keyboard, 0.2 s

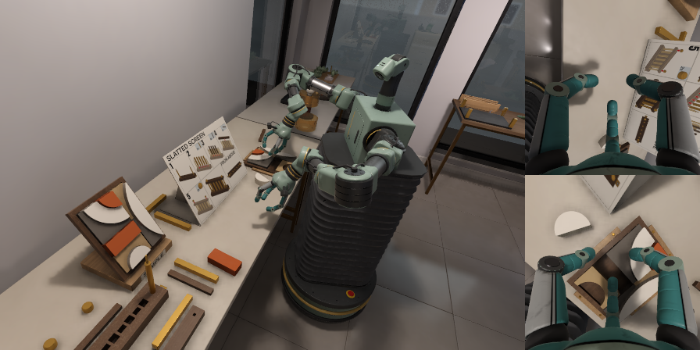R 115 708 1230, -41 91 -10, 2 12 99, 56, tips 0 -37 147, 31 18 147, -31 18 146. L 81 713 844, -57 82 -8, -75 -56 -35, 47, tips 0 31 146, 27 -16 146, -27 -16 146. Base. Camera 827, 6 57 82, 99 -11 0

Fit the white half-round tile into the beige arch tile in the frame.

R> a11 f6 s32 i2 q4 l6 x1
